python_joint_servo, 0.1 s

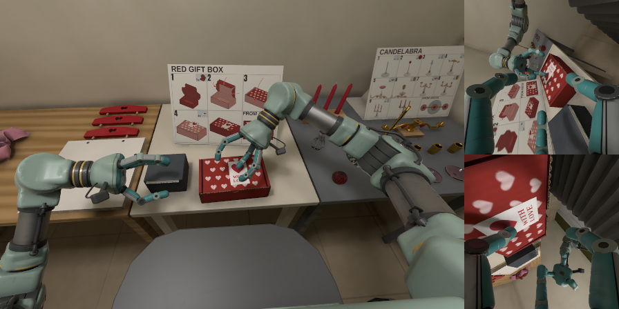R joints 66 30 -64 90 -99 104 63, 440 -29 122, -42 60 -68, -59 38 71, 89, tips 0 -54 147, 45 26 147, -45 26 147. L joints 12 36 5 123 -103 94 162, 389 153 173, 16 -95 -27, -81 3 -59, 88, tips 0 52 146, 45 -26 146, -45 -26 146. Torso joints 290. Base. Camera 103 -4 562, 66 -4 -75, -6 -100 0
right.servo_j([1.157, 0.515, -1.116, 1.564, -1.733, 1.812, 1.107])
right.gripper.move(0.089)
right.move_thumb(0.000, -0.054, 0.147)
right.move_index(0.045, 0.026, 0.147)
right.move_middle(-0.045, 0.026, 0.147)
left.servo_j([0.209, 0.633, 0.087, 2.155, -1.797, 1.648, 2.823])
left.gripper.move(0.088)
left.move_thumb(0.000, 0.052, 0.146)
left.move_index(0.045, -0.026, 0.146)
left.move_middle(-0.045, -0.026, 0.146)
torso.move(0.290)
base.move(0.000, 0.000, 0.000)

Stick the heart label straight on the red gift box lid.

right.servo_j([1.177, 0.483, -1.142, 1.461, -1.734, 1.827, 1.032])
right.move_thumb(0.000, -0.053, 0.147)
right.move_index(0.045, 0.026, 0.146)
right.move_middle(-0.045, 0.026, 0.146)
left.servo_j([0.208, 0.633, 0.088, 2.157, -1.797, 1.648, 2.823])
left.gripper.move(0.089)
left.move_thumb(0.000, 0.053, 0.146)
